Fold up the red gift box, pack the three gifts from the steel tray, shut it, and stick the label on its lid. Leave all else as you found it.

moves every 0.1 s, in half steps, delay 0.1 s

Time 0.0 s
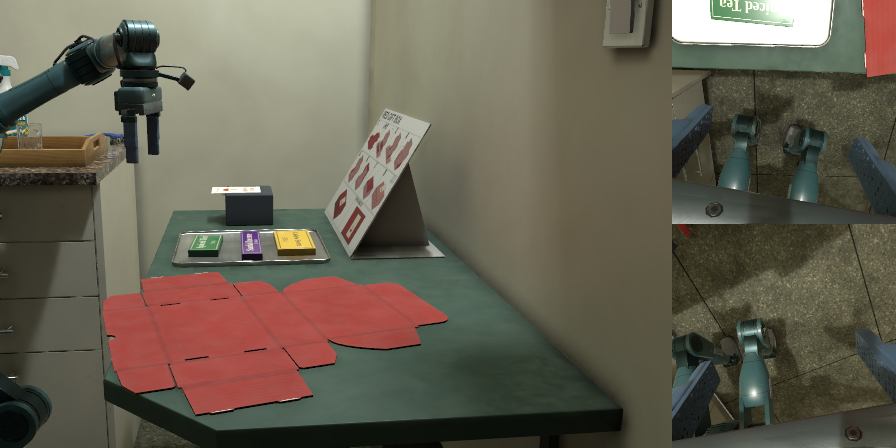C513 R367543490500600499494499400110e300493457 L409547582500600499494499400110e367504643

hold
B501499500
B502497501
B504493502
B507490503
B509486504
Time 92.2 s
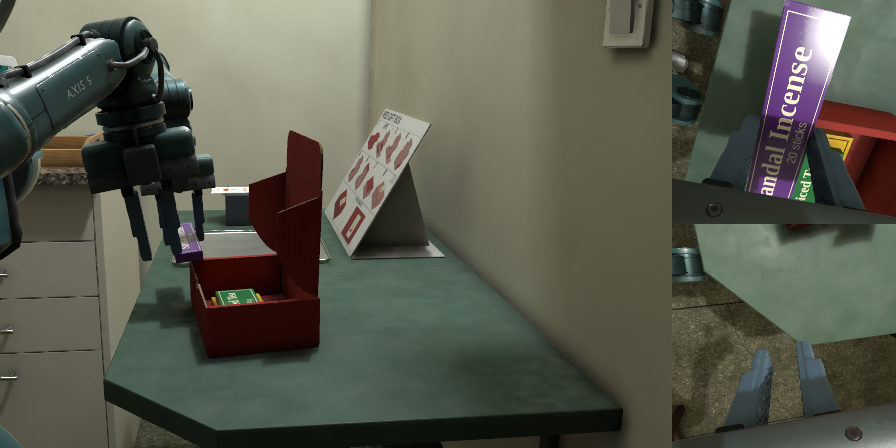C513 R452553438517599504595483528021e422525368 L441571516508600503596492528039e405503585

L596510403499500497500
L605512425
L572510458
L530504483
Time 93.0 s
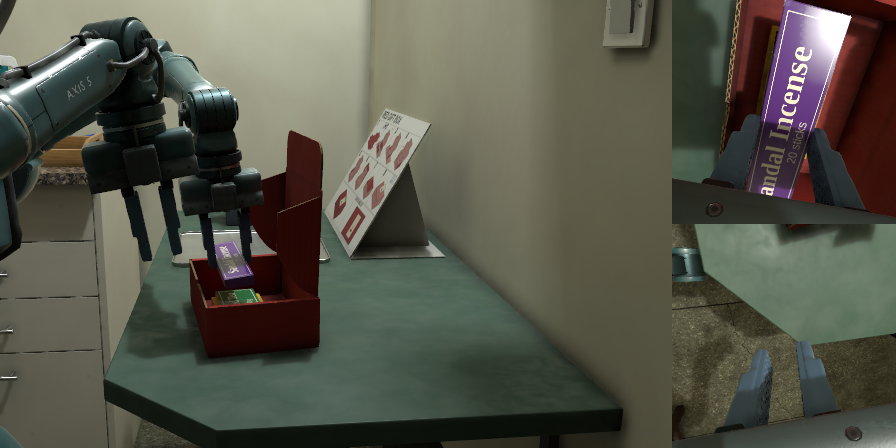C513 R452552437517599504594483528021e422525368 L462576497508600502596492528039e422508561

L511576505494498517500
L504538500497500505510
hold
hold
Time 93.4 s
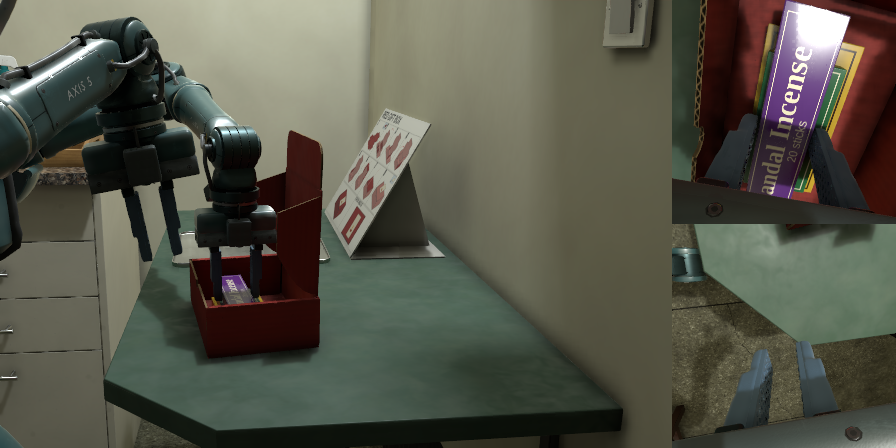C513 R452553438517599504594483528021e422525368 L463586498500600500596500528049e425515561

L500500500
hold
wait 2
L500474500
L498448499502500497500
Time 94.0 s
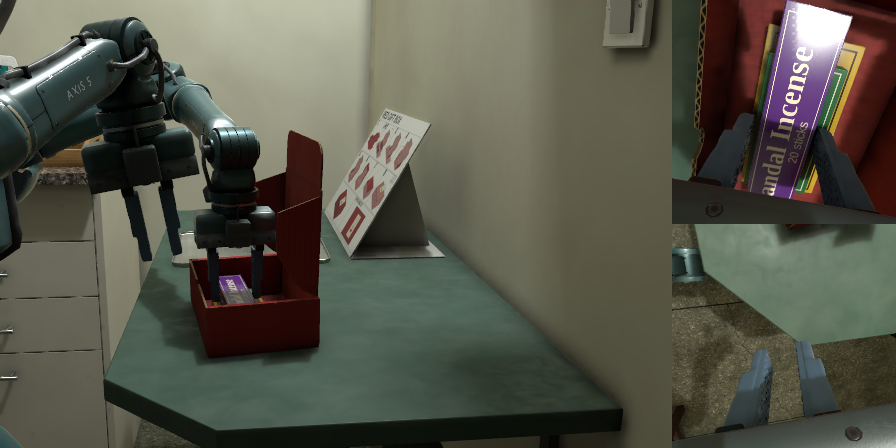C513 R452553438516599504595483528021e422525368 L463585498500600500596500528049e425514561

L496436500505500489500e479454499
L486440503506500483500
L445456522504500486500
R508496505501500498507 L404476550
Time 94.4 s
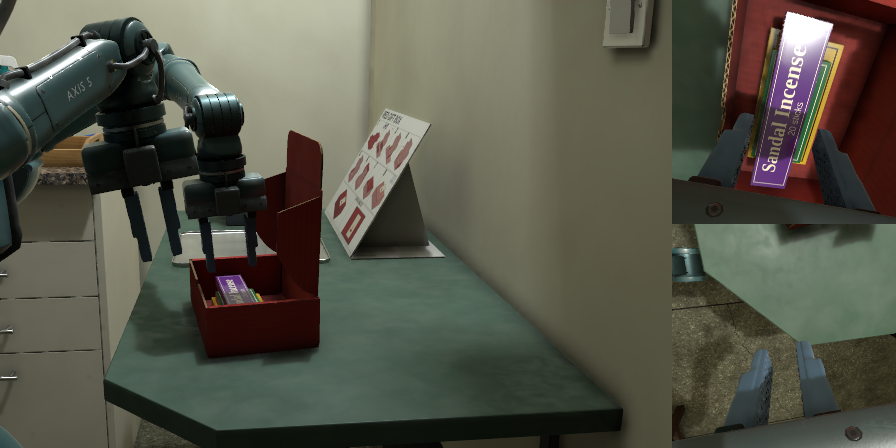C513 R452553437516599504595483528021e422525368 L458573499510599503595490528049e419504564

R544484528505500489500 L396490580499500502500
R585470553507500478510 L412496603498502506497
R607462567507500474500 L442500620496508507500e419520614
R609458571508500472508 L470504624492520505491e414538611
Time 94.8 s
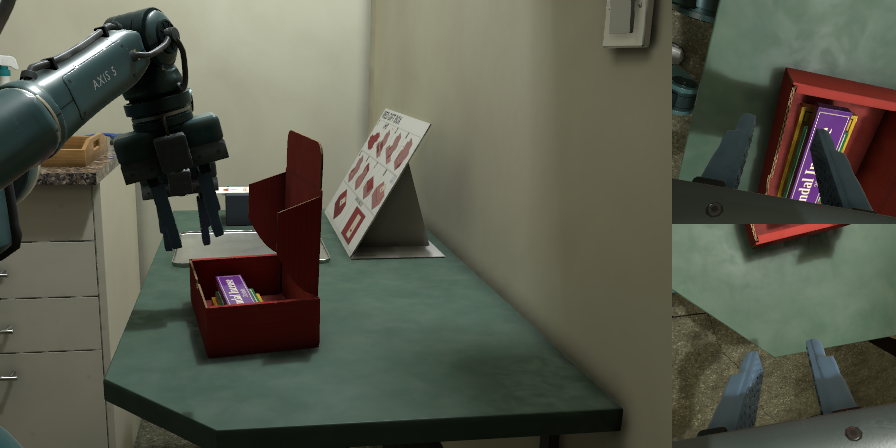C513 R467547446528596508592471527036e428523376 L440571520509600501596491526046e404504586

R609458571508498469500 L504508598489538498500
R610458569508500469508 L529514569485554493490
R605460573508500472500e531480566 L543514547483562489500
R592464583507500474500e530478574 L547514538483564486490
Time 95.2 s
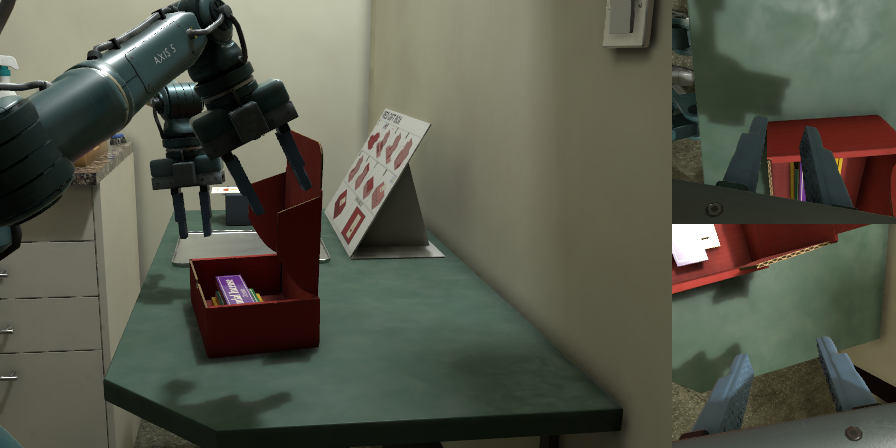C513 R487539459544589513585454525052e435520386 L444573535511599489599489498027e394513600

R554472601506500480500e528478582 L548512533482562484500
R515484617503500488500 L550512530482562484492
R485492623 L553512529480562483500
R471498615 L559514526477562480500
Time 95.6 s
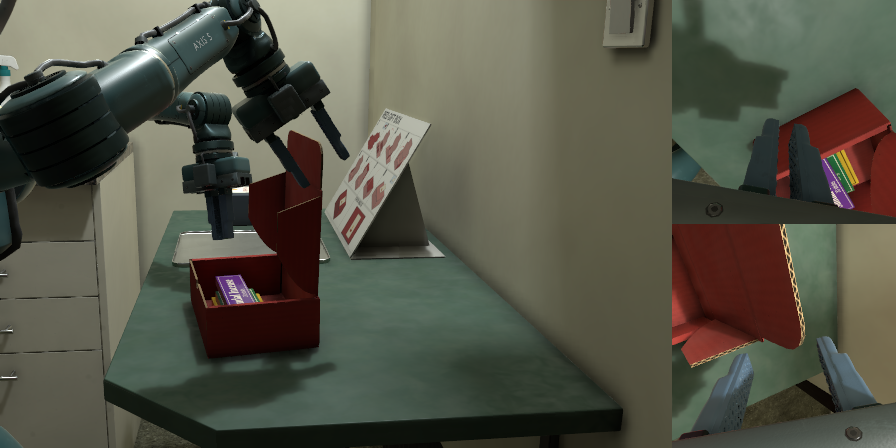C513 R495534484554583515579444524052e442515409 L455576542513594468584473453010e389525606

R478500571 L571516522475558477497
R493500526501500498500 L585516517471556474490e538534486
L592518509468554472500e551536476
R501500498 L591520499465548473500
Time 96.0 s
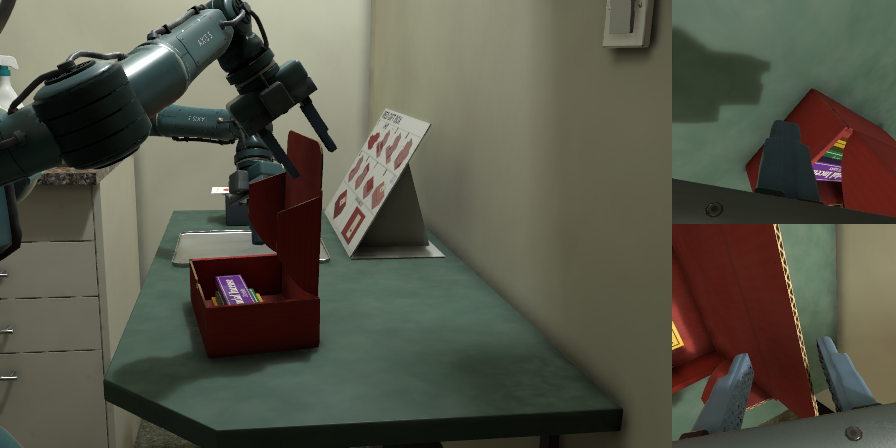C513 R492534493555582516579443524052e443513417 L472579546510582444553448433000e396533604

L578524460465536480500
L562526411467522486500
L540522376473510494500
L521516371481500500500e544524457
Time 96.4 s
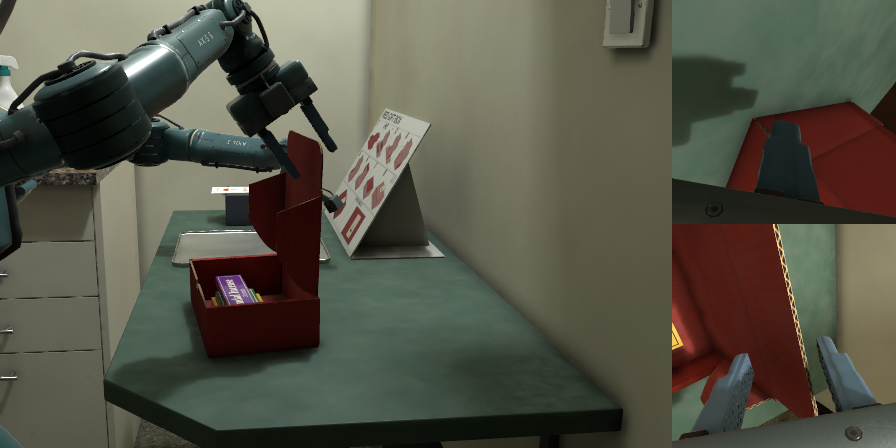C513 R492534493555582516579443524052e443513416 L485584534507567426535429439000e407541596

L508506414490498501500
L500502467
hold
hold
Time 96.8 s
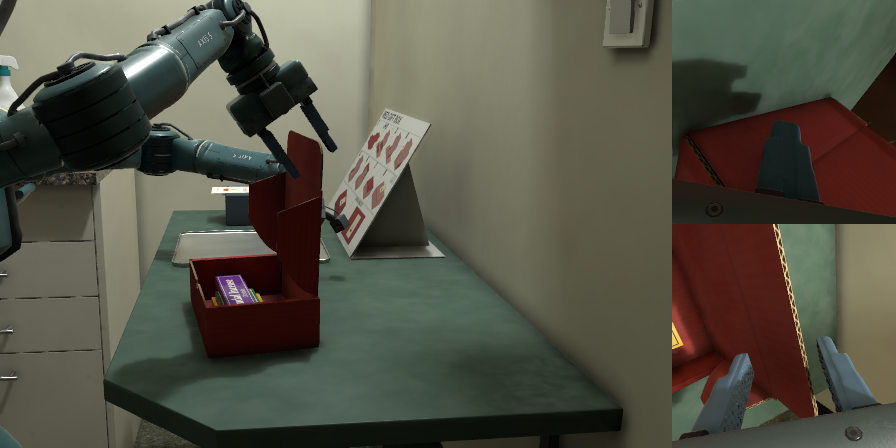C513 R492534494555582516579443524052e443514416 L487585520507562422536426444000e413544590

R503500499508500477488 L498500499
R501500498514500452476e496506447 L497500498
R487506494517498440500 L494498498
R477512492519498438476 L496500500
